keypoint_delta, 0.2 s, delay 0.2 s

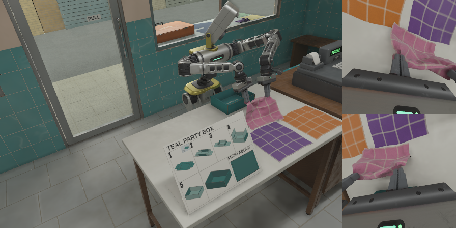R 369 747 1257, 25 94 -21, -86 12 -50, 2. L 514 768 1329, 6 94 -32, -85 -12 -51, 2. Base. Camera 1732, -6 54 84, 99 10 0

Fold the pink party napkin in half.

R509436479516487478524488483 L511442489505486472513489476 B500500500
